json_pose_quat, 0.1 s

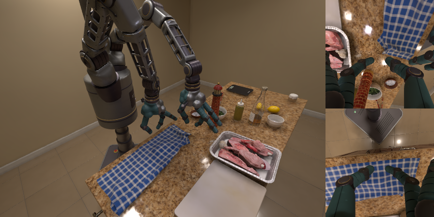R 357 -329 1000, -5 8 -100, 77 64 2, 38, tips 0 -35 232, 37 165 206, 0 31 235, -37 164 207. L 606 -350 1058, 2 -1 -100, -83 56 -3, 38, tips 0 34 232, 37 -164 206, 0 -32 235, -37 -164 207. Camera 466 -1155 1679, -4 84 -53, 100 1 -6
{"right": {"position": [0.357, -0.329, 1.000], "rotation": [0.038, -0.422, -0.906, -0.028], "gripper": 0.038, "thumb": [0.000, -0.035, 0.232], "index": [0.037, 0.165, 0.206], "middle": [0.000, 0.031, 0.235], "ring": [-0.037, 0.164, 0.207]}, "left": {"position": [0.606, -0.350, 1.058], "rotation": [0.008, -0.468, 0.883, -0.010], "gripper": 0.038, "thumb": [0.000, 0.034, 0.232], "index": [0.037, -0.164, 0.206], "middle": [0.000, -0.032, 0.235], "ring": [-0.037, -0.164, 0.207]}}

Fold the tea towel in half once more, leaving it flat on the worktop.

{"right": {"position": [0.316, -0.373, 1.004], "rotation": [0.069, -0.453, -0.888, -0.025]}, "left": {"position": [0.602, -0.344, 1.056], "rotation": [0.006, -0.460, 0.888, -0.001], "thumb": [0.000, 0.035, 0.232]}}
